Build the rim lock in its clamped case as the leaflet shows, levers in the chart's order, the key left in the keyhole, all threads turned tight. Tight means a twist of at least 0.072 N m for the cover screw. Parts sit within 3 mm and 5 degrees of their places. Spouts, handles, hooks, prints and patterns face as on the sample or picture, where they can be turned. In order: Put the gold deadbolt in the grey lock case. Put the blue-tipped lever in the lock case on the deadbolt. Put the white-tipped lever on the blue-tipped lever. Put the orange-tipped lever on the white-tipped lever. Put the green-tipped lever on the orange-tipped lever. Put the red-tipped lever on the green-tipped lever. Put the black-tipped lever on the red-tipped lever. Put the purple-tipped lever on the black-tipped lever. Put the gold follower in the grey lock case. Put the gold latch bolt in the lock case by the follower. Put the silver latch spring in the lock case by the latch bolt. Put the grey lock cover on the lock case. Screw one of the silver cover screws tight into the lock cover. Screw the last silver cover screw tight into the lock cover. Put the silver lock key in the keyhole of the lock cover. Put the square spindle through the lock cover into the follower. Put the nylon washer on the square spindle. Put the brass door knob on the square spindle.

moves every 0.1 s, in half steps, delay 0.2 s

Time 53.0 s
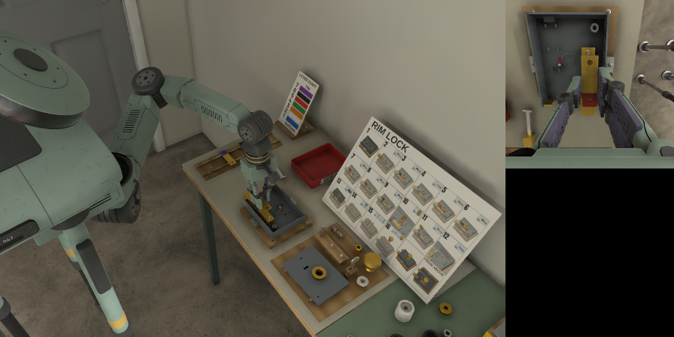C546 R507755468506599491417500445021e430701527

R500508500
hold
hold
hold
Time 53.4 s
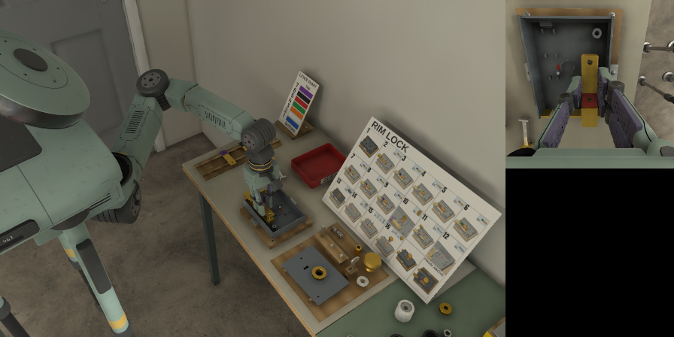C546 R507759468506599491416500445021e431702527

R497502501
R497504501
R500508500
R500508500
R500508500
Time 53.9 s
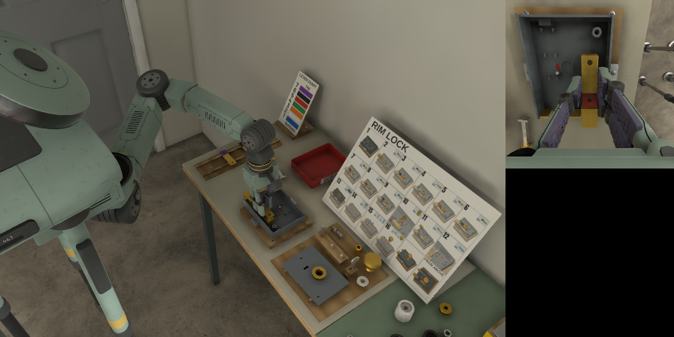C546 R507760468506599491416500445021e431702527

R500510500
R500510500
R500508500
R500506500500500500510
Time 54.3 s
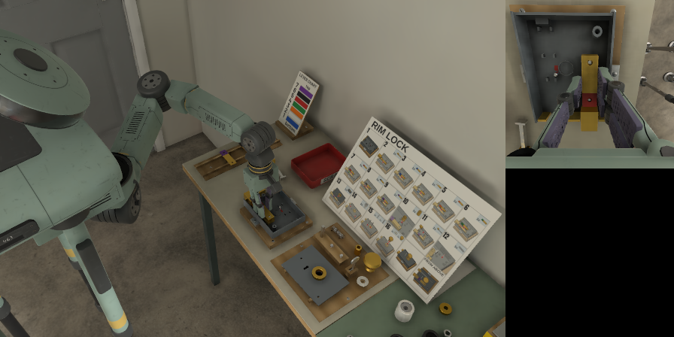C546 R507762468506599491416500445021e431703528

R500502500500500500504
hold
hold
hold
